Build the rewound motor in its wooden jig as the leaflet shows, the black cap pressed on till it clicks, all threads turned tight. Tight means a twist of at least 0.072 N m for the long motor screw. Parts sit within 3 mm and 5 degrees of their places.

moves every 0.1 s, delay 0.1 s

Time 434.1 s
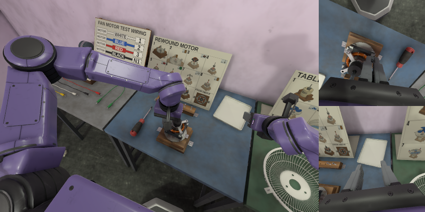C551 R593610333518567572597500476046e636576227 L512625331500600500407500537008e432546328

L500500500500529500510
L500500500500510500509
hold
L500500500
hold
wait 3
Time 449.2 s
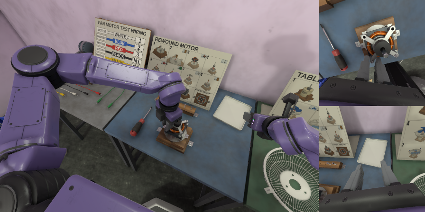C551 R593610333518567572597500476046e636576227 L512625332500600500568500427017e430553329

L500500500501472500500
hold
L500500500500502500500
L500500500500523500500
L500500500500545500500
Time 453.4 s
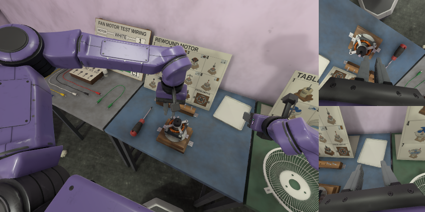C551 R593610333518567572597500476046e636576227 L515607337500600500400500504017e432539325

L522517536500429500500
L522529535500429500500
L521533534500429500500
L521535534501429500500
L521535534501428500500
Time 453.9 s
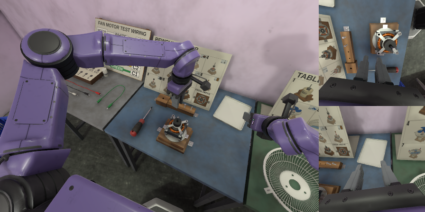C551 R593610333518567572597500476046e636576227 L524614352500600499444499417020e443543328

L521535534501428500500
L521535534501428500500
L521535533501429500500
L521534532501429500500
L519532530501429500500
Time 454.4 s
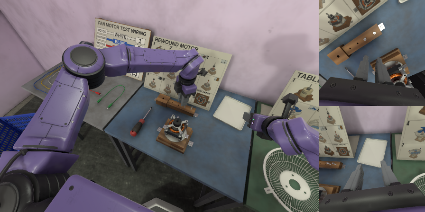C551 R593610333518567572597500476046e636576227 L532628365500600499543499410020e457553331

L516527526501429500500
L512520519501429500500
L507513512501429500500
L503507506501428500500
L501503502501437500500
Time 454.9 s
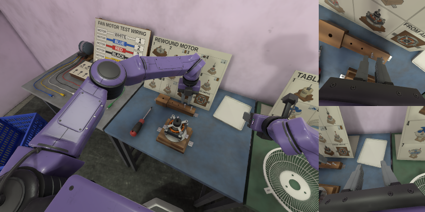C551 R593610333518567572597500476046e635576227 L538637374500600499600500490020e468563331

L500501500501458500500
L500500500
hold
hold
hold
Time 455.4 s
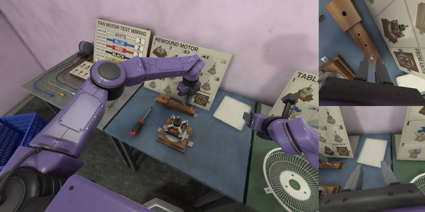C551 R593610333518567572597500476046e636576227 L538637375500600500593500536020e468564331

L500506499
L500512499
L500516499
L500515500
L500510501
hold
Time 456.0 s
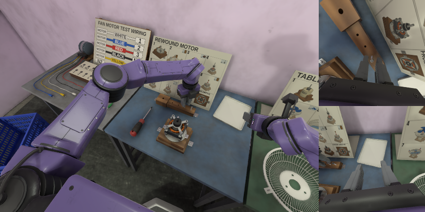C551 R593610333518567572597500476046e635576227 L538642374500600500593500536020e469566331

hold
L499500500500500500479
hold
hold
hold
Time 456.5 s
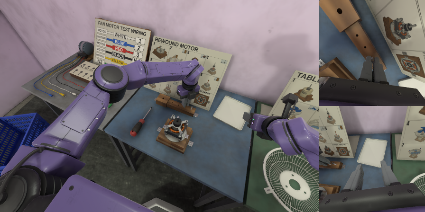C551 R593610333518567572597500476046e636576227 L538643375500600500593500536008e469567331

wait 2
L500488500
L500476500
L500462500
L500456497500497500500
L499456486500481501500
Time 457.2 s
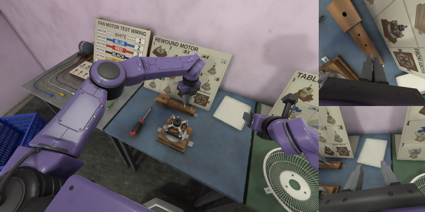C551 R593610333518567572597500476046e636576227 L538635375500600500593500536008e468564331

L497459472499463501500
L494465458499449500500
L492469448499444500500
L491472443499442500500
L491473442499442501500
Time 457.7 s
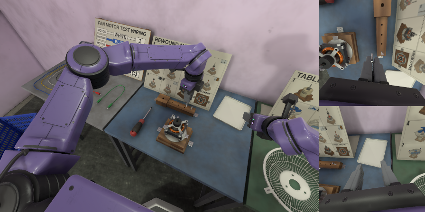C551 R593610333518567572597500476046e636576227 L536619361501600501559499581008e460553331

L492474443499441501500
L493477447499445501500
L494489460499460500500
L496501474499478500500
L498507488
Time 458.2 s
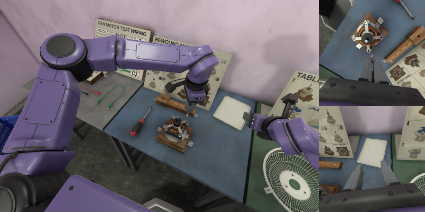C551 R593610333518567572597500476046e636576227 L533610340500600501490499599008e451546330

hold
hold
hold
hold
L500501500500496500500
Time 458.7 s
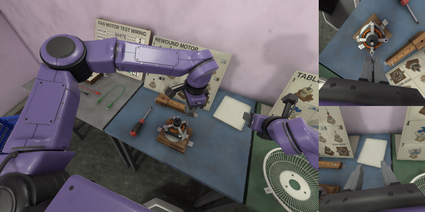C551 R593610333518567572597500476046e636576227 L533612338500600500486500599008e450547330

L500502500500488500500
L500504500500484500500
L500506500
L500507500
L500507500
